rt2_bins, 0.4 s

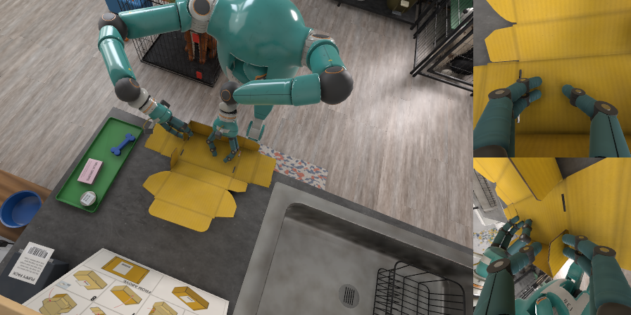R 515 -100 51, -5 71 -70, -10 -70 -70, 32, tips 0 -25 145, 12 24 147, -12 24 146. L 532 48 22, 55 11 -83, -1 -99 -13, 31, tips 0 24 145, 12 -24 147, -12 -25 147. Base. Camera 862 175 829, -39 -8 -92, -37 92 8

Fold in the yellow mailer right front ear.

0 122 158 123 126 90 167 192 128 128 128 128 129 129 128 128 128 128 128 128 128 128 128 170 128 128 128 128 128 128 128 128 128 128 128 128
